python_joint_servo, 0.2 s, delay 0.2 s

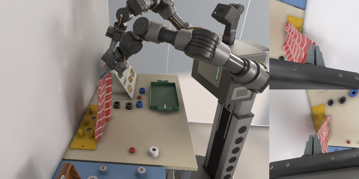R joints 138 10 -126 73 -75 30 -103, 645 -202 442, 36 -13 -92, -87 32 -38, 2. L joints 122 8 -107 68 -59 7 45, 735 51 414, 61 -23 -76, 71 -26 65, 2. Torso joints 774. Base. Camera 829 931 838, -24 -84 -49, -96 27 0
right.servo_j([2.406, 0.167, -2.206, 1.279, -1.302, 0.526, -1.799])
right.gripper.move(0.002)
left.servo_j([2.129, 0.144, -1.874, 1.179, -1.028, 0.117, 0.792])
left.gripper.move(0.002)
torso.move(0.774)
base.move(0.000, 0.000, 0.000)

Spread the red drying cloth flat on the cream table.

right.servo_j([2.396, 0.290, -2.058, 1.860, -1.214, 0.451, -1.306])
right.gripper.move(0.001)
left.servo_j([2.113, 0.284, -1.862, 1.622, -1.156, 0.137, 1.025])
left.gripper.move(0.000)
